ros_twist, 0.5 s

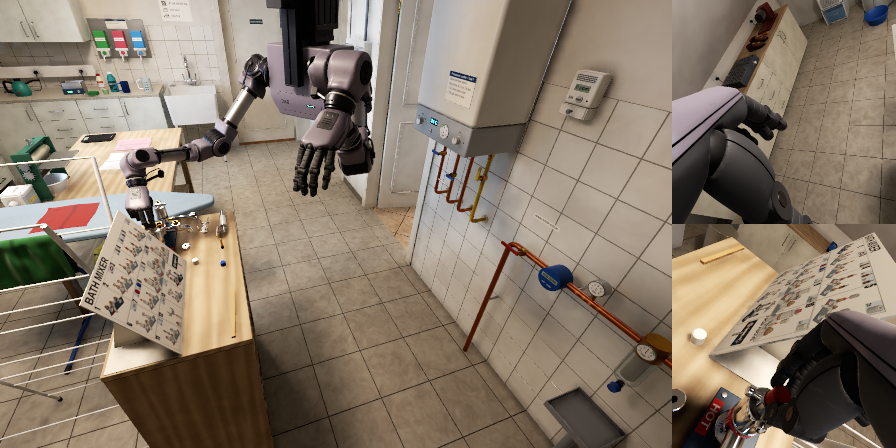R 612 -305 150, 0 4 -100, 64 77 3, 13, tips 15 32 124, 22 61 125, 5 60 125, -12 42 56, -28 40 52. L 593 425 530, 0 0 -100, -100 0 0, 96, tips 15 12 123, 26 -105 124, 5 -106 125, -16 -106 122, -40 -102 103. Base. Camera 1106 770 831, -72 -41 -57, -51 86 3

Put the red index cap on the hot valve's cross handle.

right_twist: {linear: {x: 0.000, y: 0.000, z: 0.001}, angular: {x: 0.00, y: 0.00, z: 0.00}}
right_gripper: {position: 0.018}
right_thumb: {thumb_x: -0.003, thumb_y: -0.024, thumb_z: 0.006}
right_index: {index_x: 0.000, index_y: 0.017, index_z: 0.003}
right_middle: {middle_x: 0.000, middle_y: 0.012, middle_z: 0.003}
right_ring: {ring_x: 0.000, ring_y: 0.000, ring_z: 0.000}
right_little: {little_x: 0.000, little_y: 0.000, little_z: 0.000}
left_twist: {linear: {x: 0.000, y: 0.000, z: 0.000}, angular: {x: 0.00, y: 0.00, z: 0.00}}
left_gripper: {position: 0.096}
left_thumb: {thumb_x: 0.000, thumb_y: 0.000, thumb_z: 0.000}
left_index: {index_x: 0.000, index_y: 0.000, index_z: 0.000}
left_middle: {middle_x: 0.000, middle_y: 0.000, middle_z: 0.000}
left_ring: {ring_x: 0.000, ring_y: 0.000, ring_z: 0.000}
left_little: {little_x: 0.000, little_y: 0.000, little_z: 0.000}
cmd_vel: {linear: {x: 0.000, y: 0.000}, angular: {z: 0.000}}
